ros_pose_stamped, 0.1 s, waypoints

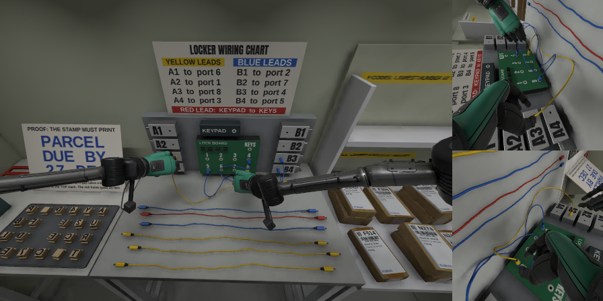R 558 -89 97, 76 -36 -54, 21 92 -32, 9, tips 15 30 124, 15 64 126, 6 43 74, -10 40 67, -21 39 59. L 581 209 148, 74 14 -65, -19 98 -1, 10, tips 14 -29 124, 15 -64 125, 7 -44 74, -10 -40 66, -21 -39 60. Base. Head 0 36. Camera 111 0 609, 78 0 -63, 0 -100 0
right_pose: {position: {x: 0.5585, y: -0.0890, z: 0.0967}, orientation: {x: 0.025, y: 0.878, z: -0.194, w: 0.436}}
right_gripper: {position: 0.0089}
right_thumb: {thumb_x: 0.0151, thumb_y: 0.0297, thumb_z: 0.1244}
right_index: {index_x: 0.0151, index_y: 0.0639, index_z: 0.1256}
right_middle: {middle_x: 0.0060, middle_y: 0.0433, middle_z: 0.0740}
right_ring: {ring_x: -0.0099, ring_y: 0.0401, ring_z: 0.0665}
right_little: {little_x: -0.0215, little_y: 0.0389, little_z: 0.0595}
left_pose: {position: {x: 0.5814, y: 0.2095, z: 0.1476}, orientation: {x: -0.089, y: 0.905, z: 0.036, w: 0.414}}
left_gripper: {position: 0.0097}
left_thumb: {thumb_x: 0.0144, thumb_y: -0.0294, thumb_z: 0.1242}
left_index: {index_x: 0.0153, index_y: -0.0644, index_z: 0.1253}
left_middle: {middle_x: 0.0066, middle_y: -0.0438, middle_z: 0.0738}
left_ring: {ring_x: -0.0099, ring_y: -0.0404, ring_z: 0.0658}
left_little: {little_x: -0.0214, little_y: -0.0391, little_z: 0.0598}
base: {forward: 0.0000, left: 0.0000, turn_left: 0.000}
head: {pan: 0.000, tilt: 0.626}

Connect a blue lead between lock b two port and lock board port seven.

right_pose: {position: {x: 0.5338, y: -0.1017, z: 0.1085}, orientation: {x: 0.112, y: 0.868, z: -0.215, w: 0.432}}
right_gripper: {position: 0.0094}
right_thumb: {thumb_x: 0.0153, thumb_y: 0.0297, thumb_z: 0.1244}
right_index: {index_x: 0.0148, index_y: 0.0637, index_z: 0.1256}
right_middle: {middle_x: 0.0058, middle_y: 0.0432, middle_z: 0.0733}
right_ring: {ring_x: -0.0099, ring_y: 0.0401, ring_z: 0.0667}
right_little: {little_x: -0.0210, little_y: 0.0397, little_z: 0.0591}
left_pose: {position: {x: 0.5581, y: 0.2125, z: 0.1513}, orientation: {x: -0.164, y: 0.893, z: 0.070, w: 0.414}}
left_gripper: {position: 0.0105}
left_thumb: {thumb_x: 0.0144, thumb_y: -0.0295, thumb_z: 0.1242}
left_index: {index_x: 0.0149, index_y: -0.0646, index_z: 0.1252}
left_middle: {middle_x: 0.0065, middle_y: -0.0438, middle_z: 0.0735}
left_ring: {ring_x: -0.0104, ring_y: -0.0403, ring_z: 0.0652}
left_little: {little_x: -0.0209, little_y: -0.0389, little_z: 0.0593}
base: {forward: 0.0003, left: 0.0004, turn_left: 0.000}
head: {pan: 0.018, tilt: 0.627}
